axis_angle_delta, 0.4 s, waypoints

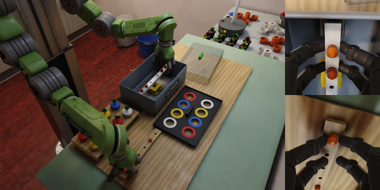R 576 -207 39, -5 20 -98, -97 -26 0, 16, tips 18 -15 147, 18 17 147, -18 13 147, -18 -15 146. L 431 287 89, 0 0 -100, 100 -1 0, 13, tips 18 14 145, 18 -15 146, -18 -15 145, -18 14 145. Base. Camera 857 -464 774, -43 56 -71, 82 58 -3

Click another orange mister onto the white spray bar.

right position: 0.0 0.0 0.0; gripper: 1.4; thumb: 0.0 0.1 0.0; index: 0.0 -0.1 0.0; middle: 0.0 -0.8 0.0; ring: 0.0 0.8 0.1
left position: 0.0 0.0 0.0; rotation: -0.92 -0.10 0.38 0.2; gripper: 0.0; thumb: 0.0 -3.6 -2.4; index: 0.0 4.9 -3.9; middle: 0.0 4.9 -3.9; ring: 0.0 -4.7 -3.7
base: 0.0 0.0 0.0
